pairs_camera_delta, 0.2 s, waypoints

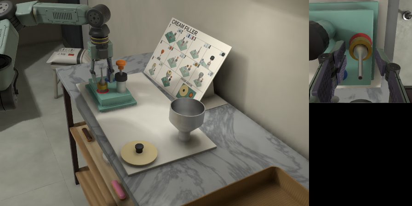R -208 -99 1177, -4 85 53, -91 18 -37, 49. Camera 664, 5 -85 -53

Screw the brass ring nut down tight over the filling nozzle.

position x=-1 y=+12 z=+7 rotation rx=+1.3 ry=-26.3 rz=-16.4
